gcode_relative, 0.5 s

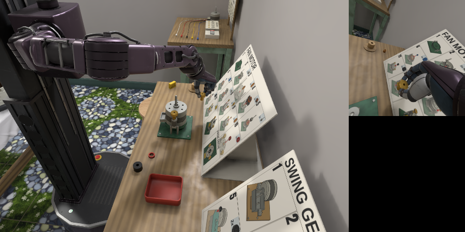R 563 -18 122, 0 0 -100, 75 66 0, 17, tips 13 25 104, 20 56 105, 5 53 105, -8 34 49, -17 34 45. Base. Camera 542 -719 578, -9 77 -63, 99 12 0

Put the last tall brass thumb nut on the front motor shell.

G91 G1 X-22.5 Y-4.7 Z14.5 A0.1 B0.1 C8.3 S3.2
M100 (thumb) -0.4 -2.6 0.3
M100 (index) -0.1 2.0 0.4
M100 (middle) -0.1 2.0 0.6
M100 (ring) 0.1 0.3 1.4
M100 (little) -1.1 0.2 0.9
